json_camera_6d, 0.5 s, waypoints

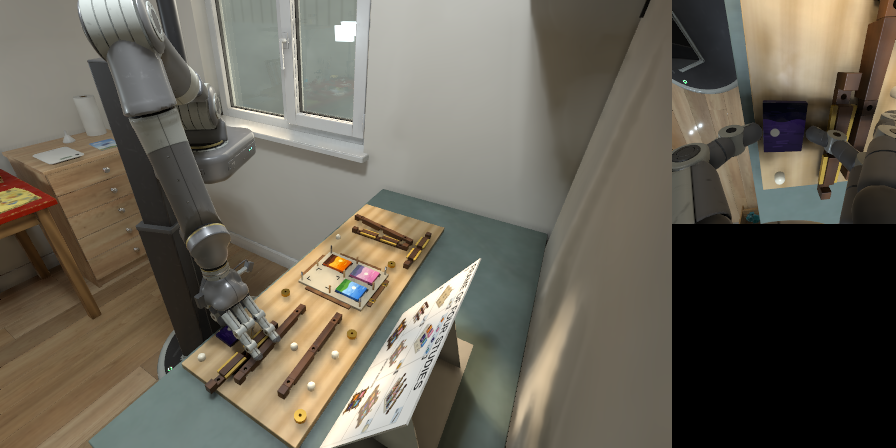R -261 266 872, 7 87 49, 81 24 -54, 56, tips 0 -40 164, 30 123 159, 0 39 168, -30 125 157. Base. Camera 729, 1 -84 -54
{"arm": {"position": [-0.261, 0.266, 0.872], "rotation": [0.586, -0.432, 0.685, 0.807, 0.236, -0.541], "gripper": 0.056, "thumb": [0.000, -0.040, 0.164], "index": [0.030, 0.123, 0.159], "middle": [0.000, 0.039, 0.168], "ring": [-0.030, 0.125, 0.157]}, "base": [0.000, 0.000, 0.000]}

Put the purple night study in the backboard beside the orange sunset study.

{"arm": {"position": [-0.259, 0.272, 0.874], "rotation": [0.585, -0.432, 0.686, 0.807, 0.231, -0.543], "gripper": 0.058, "thumb": [0.000, -0.042, 0.166], "index": [0.030, 0.126, 0.157], "middle": [0.000, 0.039, 0.168], "ring": [-0.030, 0.125, 0.157]}, "base": [0.000, 0.000, 0.000]}
